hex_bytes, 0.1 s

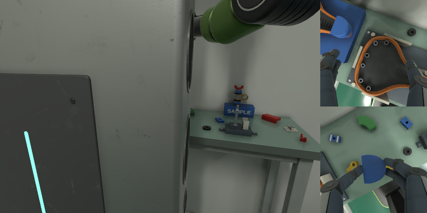R 52 137 732, 24 94 26, 76 -2 -65, 37, tips 0 -27 145, 12 27 146, -12 27 146. L -328 140 896, -4 91 41, 100 5 -2, 126, tips 0 75 145, 12 -74 147, -12 -74 147. Base. Camera 285, 0 28 96, 100 0 0

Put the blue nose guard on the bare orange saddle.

7A96E57E4852801754D29800800800800800800800800800800800800800800800000800800800800800800800800800800800800
